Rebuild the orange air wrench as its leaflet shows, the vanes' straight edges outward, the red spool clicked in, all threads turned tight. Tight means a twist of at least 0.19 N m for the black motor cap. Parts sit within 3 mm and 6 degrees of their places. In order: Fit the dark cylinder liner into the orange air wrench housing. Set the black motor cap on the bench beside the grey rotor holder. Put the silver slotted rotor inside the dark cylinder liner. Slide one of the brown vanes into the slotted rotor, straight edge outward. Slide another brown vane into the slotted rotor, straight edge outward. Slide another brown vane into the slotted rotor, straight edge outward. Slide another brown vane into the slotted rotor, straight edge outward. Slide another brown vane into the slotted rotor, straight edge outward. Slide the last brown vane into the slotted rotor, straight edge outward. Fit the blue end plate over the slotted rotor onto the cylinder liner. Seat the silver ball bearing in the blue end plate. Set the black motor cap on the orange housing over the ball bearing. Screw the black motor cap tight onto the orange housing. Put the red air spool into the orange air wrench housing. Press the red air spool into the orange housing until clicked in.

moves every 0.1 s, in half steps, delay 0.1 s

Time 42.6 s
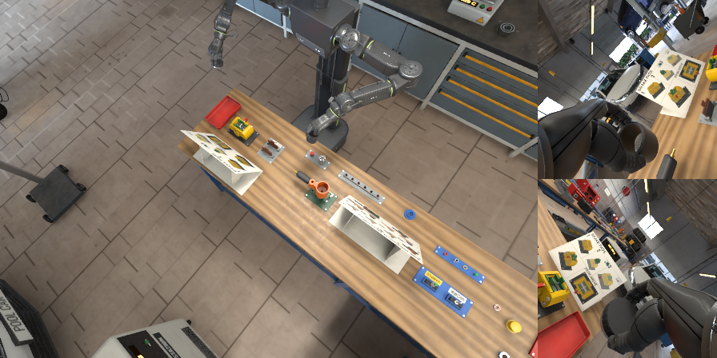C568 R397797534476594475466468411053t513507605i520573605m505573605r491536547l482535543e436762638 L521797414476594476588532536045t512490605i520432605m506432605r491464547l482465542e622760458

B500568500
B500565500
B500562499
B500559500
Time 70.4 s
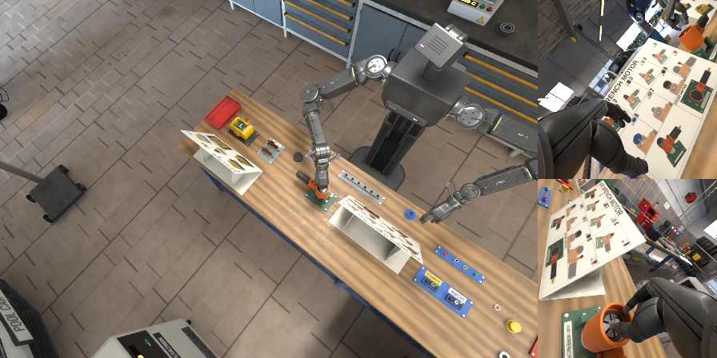C568 R530839373503600499496499400007t513525605i513553606m505537562r491534555l482533550e517794471 L639833324478594474585531543058t512496605i520426606m505425606r492466556l482467550e728758364

R591536573499544490500
R591552573501546488500e522546543
R588564570498546489500
R585572567498546489500
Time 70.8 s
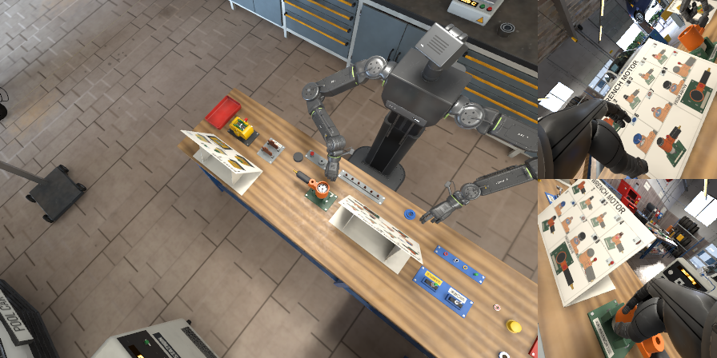C568 R544846384508600497471499404007t513525605i513553606m505537562r491534555l482533550e520801479 L639833324478594474585531543058t512496605i520426606m505425606r492466556l482467550e728758364

R584580565497546491500
R577584561497546491500
R569590555495544489500
R555588544496540492500
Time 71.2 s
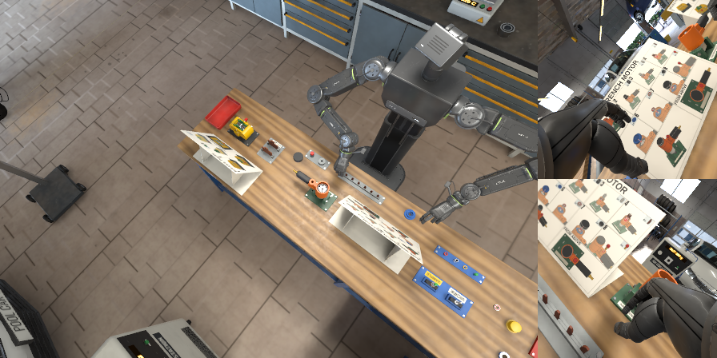C568 R558860394512599492447500415007t513525605i513553606m505537562r491534555l482533550e528813485 L639833324478594474585531543058t512496605i520426606m505425606r492466556l482467550e728758364

R537580532497530493500e547546517
R519568518498520496500e532530507
R506556509
R502540504
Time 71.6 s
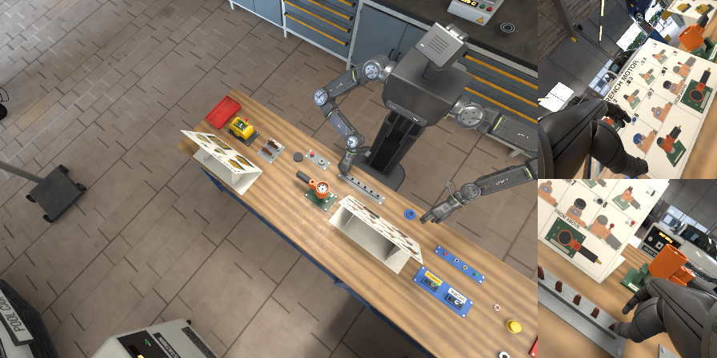C568 R562871397514598489436500423007t513525605i513553606m505537562r491534555l482533550e534819487 L639833324478594474585531543058t512496605i520426606m505425606r492466556l482467550e728758364

R501522503
hold
R501502503
hold
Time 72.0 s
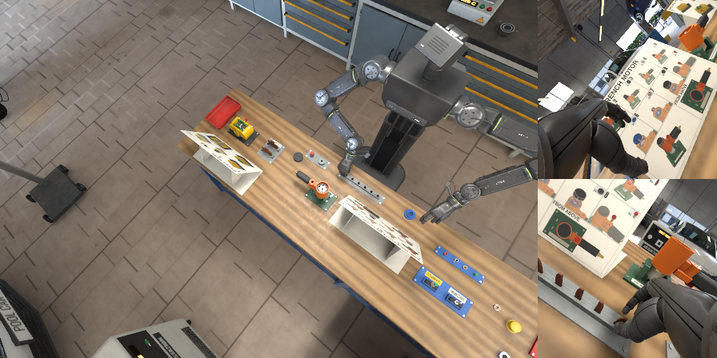C568 R562875397514598489436500423007t513525605i513553606m505537562r491534555l482533550e536820487 L639833324478594474585531543058t512496605i520426606m505425606r492466556l482467550e728759364

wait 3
R498498503
hold
hold
R499500502
